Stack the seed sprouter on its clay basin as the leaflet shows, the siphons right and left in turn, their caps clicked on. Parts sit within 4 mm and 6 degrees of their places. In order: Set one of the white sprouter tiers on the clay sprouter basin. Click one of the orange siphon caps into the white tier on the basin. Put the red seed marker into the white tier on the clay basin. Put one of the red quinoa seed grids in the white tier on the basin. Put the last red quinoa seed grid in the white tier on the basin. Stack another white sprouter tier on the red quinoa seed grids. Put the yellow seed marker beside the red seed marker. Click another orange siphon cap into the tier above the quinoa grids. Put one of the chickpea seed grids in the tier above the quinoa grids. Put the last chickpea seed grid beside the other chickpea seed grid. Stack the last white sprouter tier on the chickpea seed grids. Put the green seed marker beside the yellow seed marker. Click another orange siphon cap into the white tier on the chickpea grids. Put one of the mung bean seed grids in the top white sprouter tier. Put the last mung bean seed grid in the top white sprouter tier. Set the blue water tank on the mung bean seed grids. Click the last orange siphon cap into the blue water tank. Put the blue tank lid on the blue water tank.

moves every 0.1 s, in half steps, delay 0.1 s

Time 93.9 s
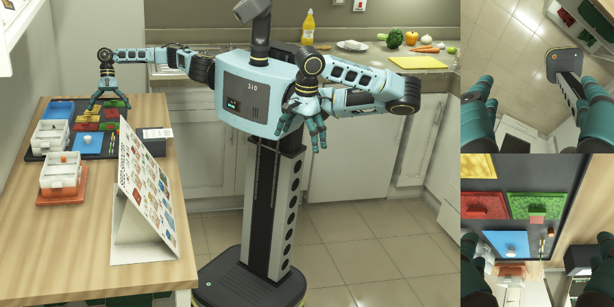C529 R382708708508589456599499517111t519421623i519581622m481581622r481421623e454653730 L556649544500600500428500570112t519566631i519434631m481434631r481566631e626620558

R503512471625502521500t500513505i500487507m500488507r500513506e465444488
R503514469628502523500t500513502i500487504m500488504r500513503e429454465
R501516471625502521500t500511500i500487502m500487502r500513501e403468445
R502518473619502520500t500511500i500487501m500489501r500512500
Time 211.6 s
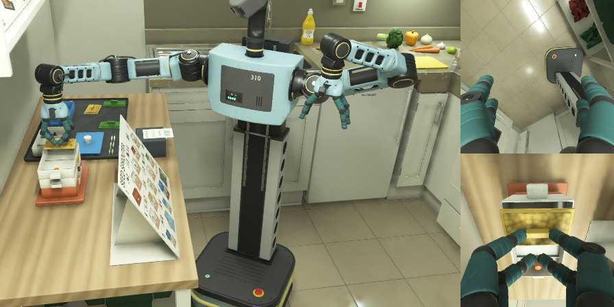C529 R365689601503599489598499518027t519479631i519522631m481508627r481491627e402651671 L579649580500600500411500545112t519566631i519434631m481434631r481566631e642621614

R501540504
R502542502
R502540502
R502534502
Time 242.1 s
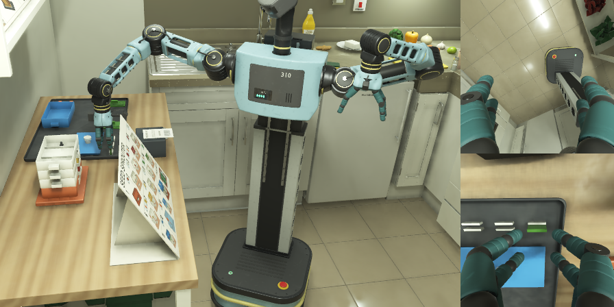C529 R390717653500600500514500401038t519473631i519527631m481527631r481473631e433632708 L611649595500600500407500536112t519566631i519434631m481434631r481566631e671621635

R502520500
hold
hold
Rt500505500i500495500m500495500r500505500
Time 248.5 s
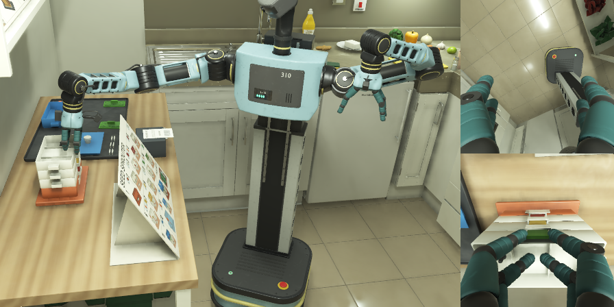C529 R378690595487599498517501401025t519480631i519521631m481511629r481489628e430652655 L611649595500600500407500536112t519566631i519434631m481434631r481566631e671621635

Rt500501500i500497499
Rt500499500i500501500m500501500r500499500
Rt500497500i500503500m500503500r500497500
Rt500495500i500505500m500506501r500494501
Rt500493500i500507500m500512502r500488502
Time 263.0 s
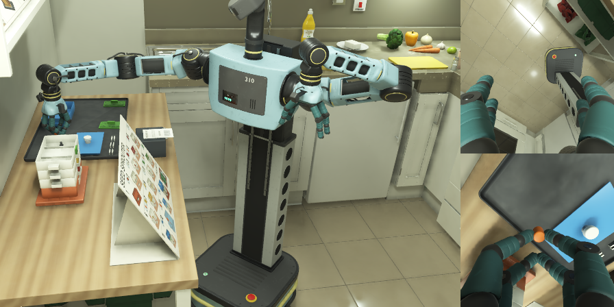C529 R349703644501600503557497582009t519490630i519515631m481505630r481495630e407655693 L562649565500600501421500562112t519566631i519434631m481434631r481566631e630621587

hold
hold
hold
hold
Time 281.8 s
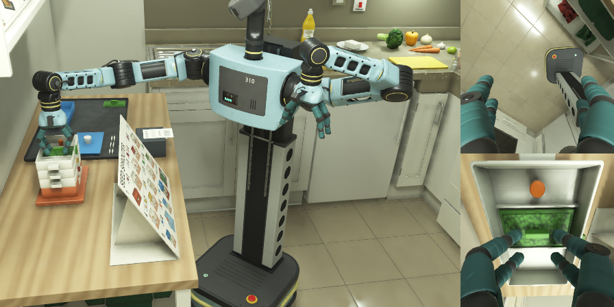C529 R367691591504599487598498518039t519472631i519528631m481527631r481473631e409651659 L562649565500600500421500561112t519566631i519434631m481434631r481566631e630621586

hold
R500478502
R500456502
R502426504
R503412514
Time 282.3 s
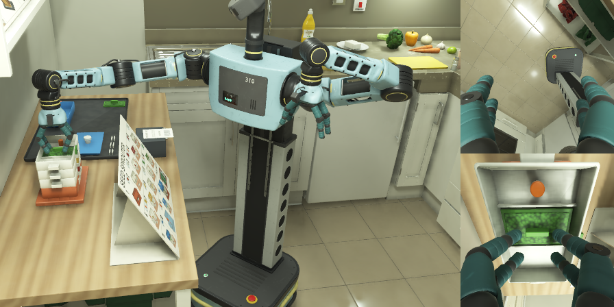C529 R367689591504599487598498518039t519472631i519528631m481527631r481473631e409650659 L562649565500600500421500561112t519566631i519434631m481434631r481566631e630621586

R505428554
R504460598
R504494642
R506518670
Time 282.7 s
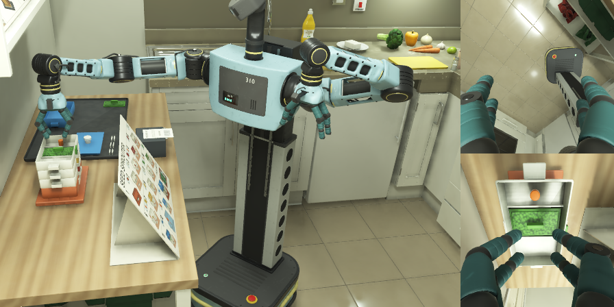C529 R367678597504599487598499518039t519472631i519528631m481527631r481473631e407646664 L562649565500600500421500562112t519566631i519434631m481434631r481566631e630621586

R508532682502502498500
R511536686
R511538686
R511536686
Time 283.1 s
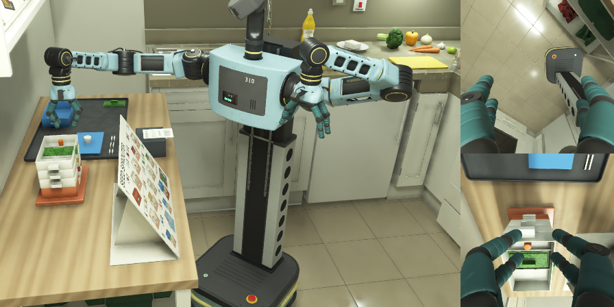C529 R367681623503599487599499517039t519472631i519528631m481527631r481473631e406649691 L562649565500600500421500561112t519566631i519434631m481434631r481566631e630621586

R511538688502500500500
R511536688502502500500
R511536688
R511536686e590438599
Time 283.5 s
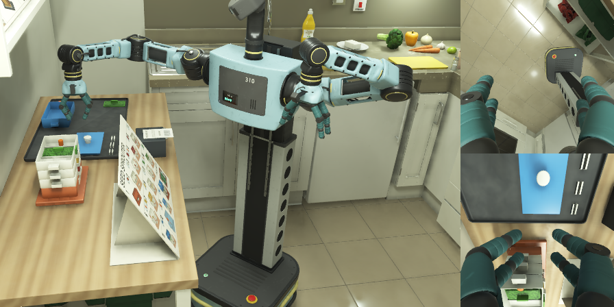C529 R368688651502599487599500517039t519472631i519528631m481527631r481473631e416641716 L562649565500600500421500561112t519566631i519434631m481434631r481566631e630621586

R511536686
R511538686502502500500
R509538686
R509538686502502500500
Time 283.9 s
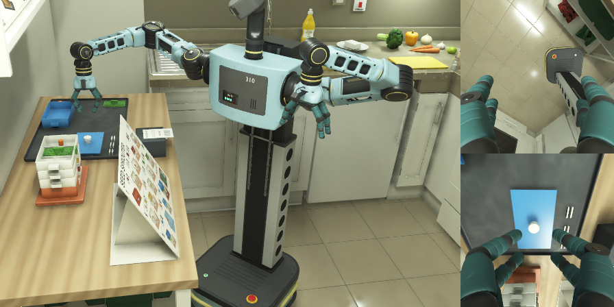C529 R369694680503599487599499516039t519472631i519528631m481527631r481473631e430632731 L562649565500600500421500561112t519566631i519434631m481434631r481566631e630621586

R509536686e562490539
R509536686502502500500e554502533
R509538684
R511538684502502500500
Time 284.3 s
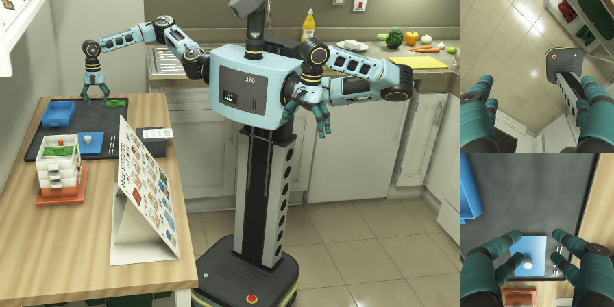C529 R370700708503599487599499515039t519472631i519528631m481527631r481473631e440629737 L562649565500600500421500561112t519566631i519434631m481434631r481566631e630621586

R511538684
R509538684502504502500
R508538680e492542504
R508536672
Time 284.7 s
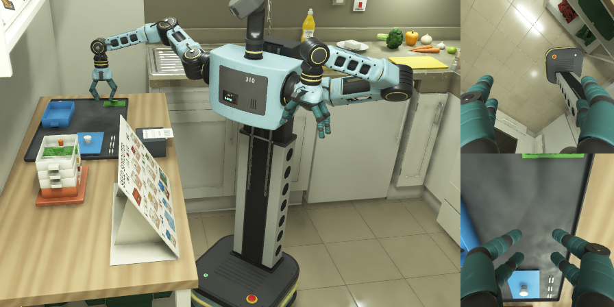C529 R371706737503599487599499514039t519472631i519528631m481527631r481473631e443632740 L562649565500600500421500561112t519566631i519434631m481434631r481566631e630621586

R508530644
R504522608
R502512566
hold
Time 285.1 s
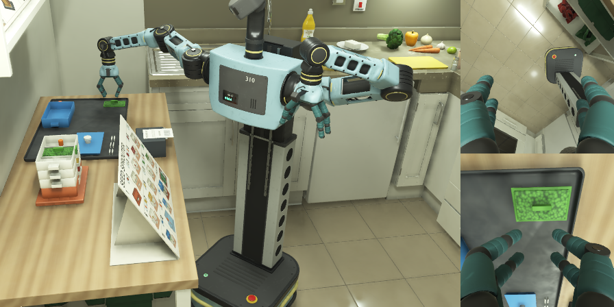C529 R372711761502599487599500513039t519472631i519528631m481527631r481473631e440639739 L562649566500600500421500561112t519566631i519434631m481434631r481566631e630621585

hold
hold
hold
hold
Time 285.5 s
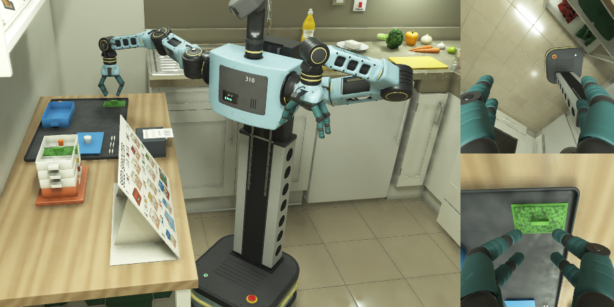C529 R372712765502599488599500513039t519472631i519528631m481527631r481473631e438641738 L562649565500600500421500561112t519566631i519434631m481434631r481566631e630621585

hold
hold
R502498496
hold
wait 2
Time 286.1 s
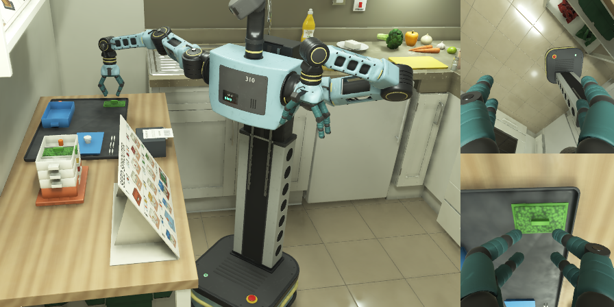C529 R372712765502599488599500513039t519472631i519528631m481527631r481473631e438641738 L562649565500600500421500561112t519566631i519434631m481434631r481566631e630621585

hold
R504514498
R508528498500498500500
R510540497
R508544498
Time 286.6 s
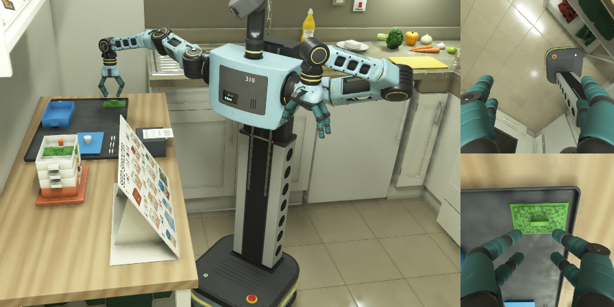C529 R372713765502599488599500513039t519472631i519528631m481527631r481473631e438641738 L562649565500600500421500561112t519566631i519434631m481434631r481566631e630621585

R506542498500498500500
R504536500
R502522500
hold
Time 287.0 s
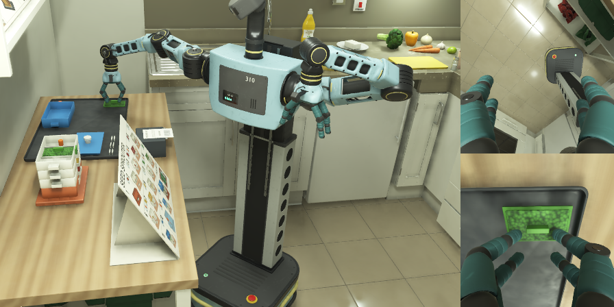C529 R373720764502599488599500514039t519472631i519528631m481527631r481473631e437644738 L562649566500600500421500561112t519566631i519434631m481434631r481566631e630621585

hold
Rt500505500i500495500m500496500r500505500
hold
Rt500505500i500495500m500496500r500505500
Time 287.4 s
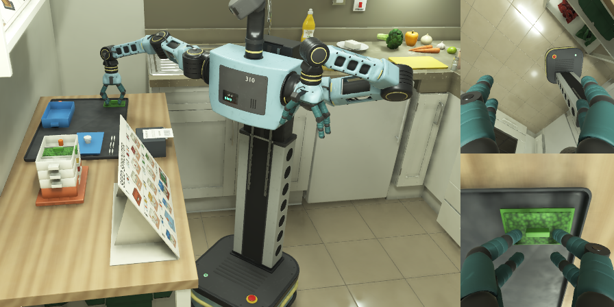C529 R373722765502599488599500514037t519473631i519527631m481526631r481473631e437645738 L562649565500600500421500562112t519566631i519434631m481434631r481566631e630621585

Rt500505500i500495500m500496500r500505500
Rt500501500i500499500m500496500r500505500
Rt500499500m500496500
Rt500503499i500494498m500497499r500503499
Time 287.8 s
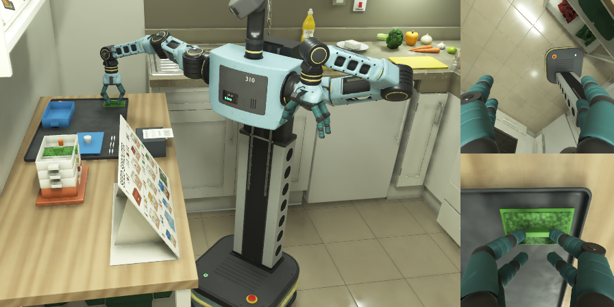C529 R373722765502599488599500514029t519478631i519523631m481521631r481480631e437645738 L562649565500600500421500561112t519566631i519434631m481434631r481566631e630621585

Rt500508498i500489497m500493498r500507497
Rt500511497i500485496m500490497r500511496
Ri500486496m500491497
Ri500485496m500494498
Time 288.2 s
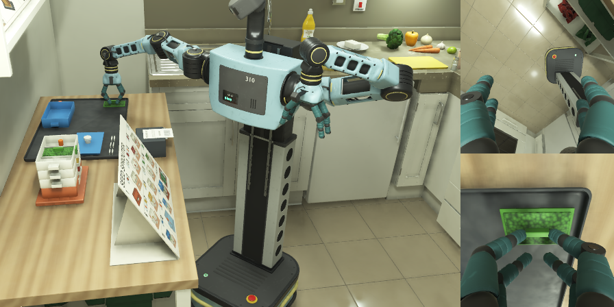C529 R373722765502599488599500514027t519479631i519522631m481515629r481487629e437645738 L562649566500600500421500561112t519566631i519434631m481434631r481566631e630621585

hold
hold
R502486498
R502468498500498500500
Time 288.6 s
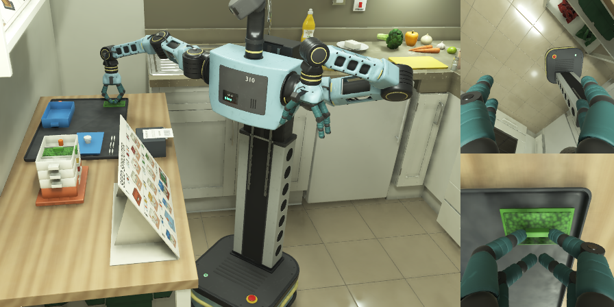C529 R373722765502599488599500514027t519479631i519522631m481509627r481492627e437645738 L562649565500600500421500561112t519566631i519434631m481434631r481566631e630621585

R499448488500490500500
R494432472500478500500
R484428439500450500500
R477430405500422500500e502466498
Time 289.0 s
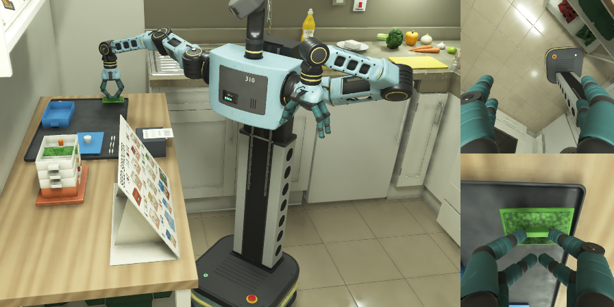C529 R372714762503599488598500521027t519479631i519522631m481509627r481492627e438641738 L562649566500600500421500562112t519566631i519434631m481434631r481566631e630621586

R469436384500404500500
R469444378500398500500
R474454397498414498500
R482466423498436498500
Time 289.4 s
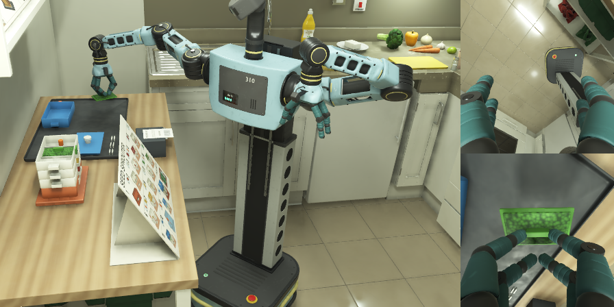C529 R368705746508599492577499564027t519479631i519522631m481509627r481492627e438636738 L562649565500600500421500561112t519566631i519434631m481434631r481566631e630621586

R491480454498462498500
R497490476
hold
hold
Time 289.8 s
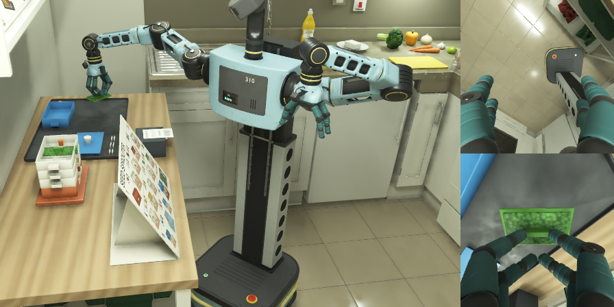C529 R366702738510599493562499579027t519479631i519522631m481509627r481492627e436635736 L562649565500600500421500562112t519566631i519434631m481434631r481566631e630621586

hold
hold
B500500503
B499499512
B497497526
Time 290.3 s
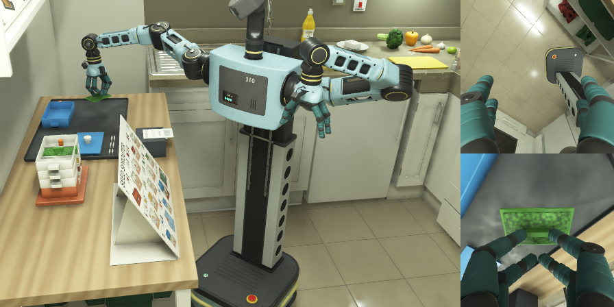C529 R366702737511599493561499579027t519479631i519522631m481509627r481492627e436635736 L562649566500600500421500561112t519566631i519434631m481434631r481566631e630621586

B495496540
B494495552
R502498502 B493494562
B492493570
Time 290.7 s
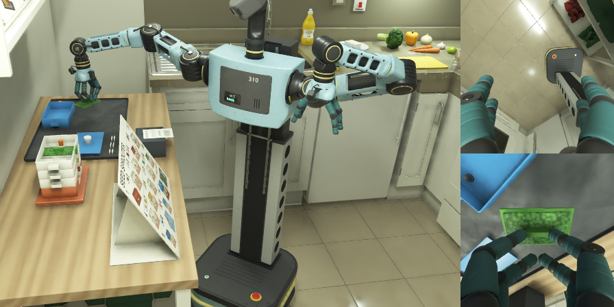C529 R357701719511599494550499586027t519479631i519522631m481509627r481492627e428635727 L574649573500600500414500551112t519566631i519434631m481434631r481566631e638621599

B492492575
B492492577
B491492577
B491493574
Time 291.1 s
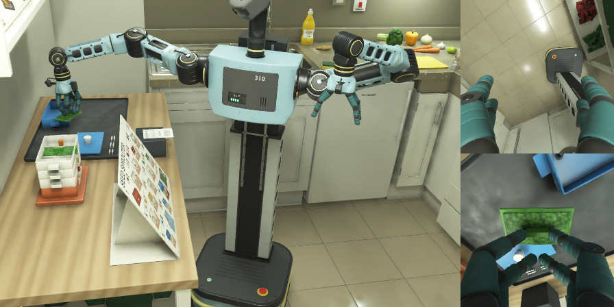C529 R348701684512599497530499595027t519479631i519522631m481509627r481492627e415635708 L591649588500600500405500531112t519566631i519434631m481434631r481566631e648621627

B492493568
B494494560
B495495550
B496496538
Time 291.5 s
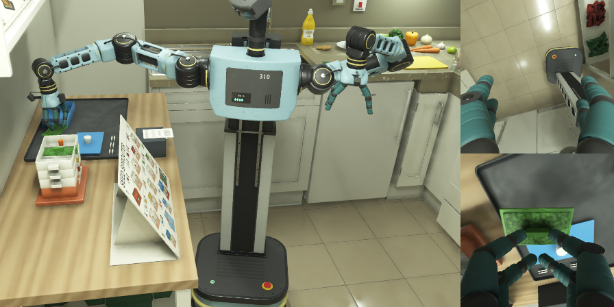C529 R347701652513599499512499599027t519479631i519522631m481509627r481492627e408635688 L604649605500600500401500512112t519566631i519434631m481434631r481566631e652621655

B497498524
B499499511
hold
hold
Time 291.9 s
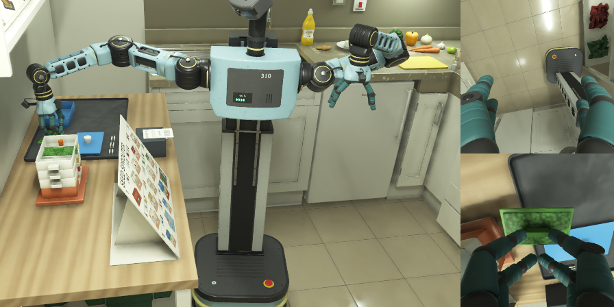C529 R347701642513599500506499600027t519479631i519522631m481509627r481492627e406635679 L607649611500600500400500506112t519566631i519434631m481434631r481566631e652621666

hold
hold
hold
R505480496500496500500
R506456490500490500500
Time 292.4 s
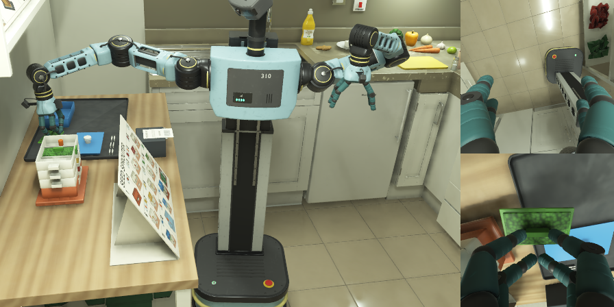C529 R347701642513599500506499600027t519479631i519522631m481509627r481492627e406635679 L607649610500600500400500506112t519566631i519434631m481434631r481566631e651621666

R511416478500482500500
R515384464500470500500
R525370440500450500500
R533376415500428500500
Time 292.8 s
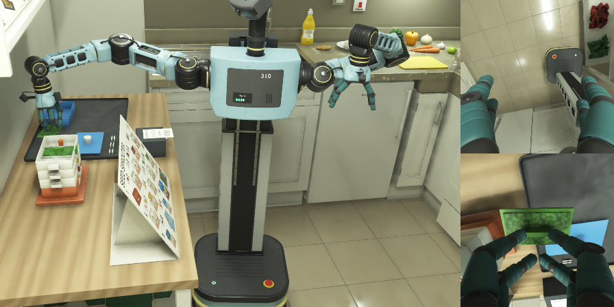C529 R348692639513599501498499600027t519479631i519522631m481509627r481492627e406632679 L606649610500600500400500506112t519566631i519434631m481434631r481566631e651621666

R543408390501404498500
R548442375501386498500e478512428
R552474361501374498500e475528417
R557490352501368498500
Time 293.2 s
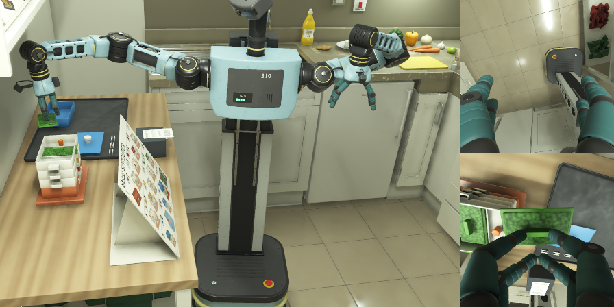C529 R353675625511599507455499589027t519479631i519522631m481509627r481492627e404630671 L607649610500600500400500506112t519566631i519434631m481434631r481566631e651621666

R560498347501364498500
R558502350501368498500
R551504374501388498500
R541504401501410498500
